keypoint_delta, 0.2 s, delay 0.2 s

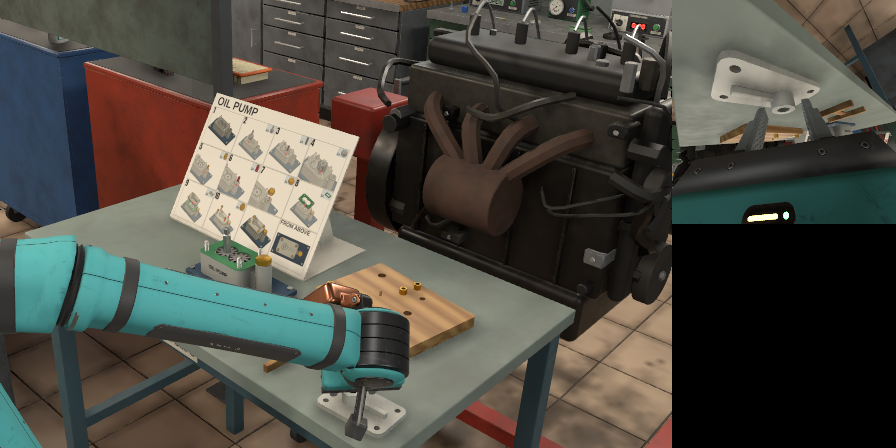R 52 709 942, -7 76 65, -99 0 -12, 48. Camera 1583, 2 42 91, 100 -4 0

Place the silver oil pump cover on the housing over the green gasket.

R499506501461501495540500505
